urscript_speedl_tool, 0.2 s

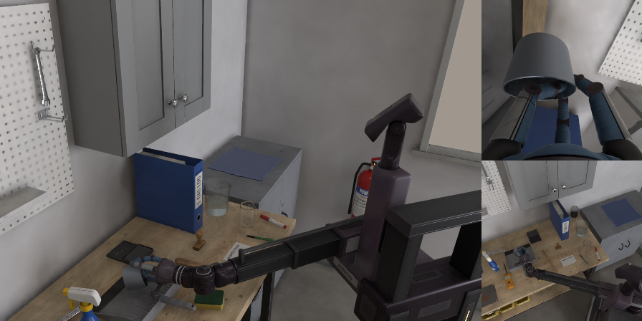R -304 946 1141, -94 9 34, 1 -96 29, 5, tips 0 1 142, 12 11 150, -11 10 150. Camera 1063, 2 43 90, 100 -5 0

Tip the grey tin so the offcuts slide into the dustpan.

speedl(in_tool([0.000, 0.000, 0.000, 0.00, 0.00, 0.00]), a=5)
rq_move(255)
set_thumb([0.000, 0.000, 0.000])
set_index([0.000, 0.000, 0.000])
set_middle([0.000, 0.000, 0.000])
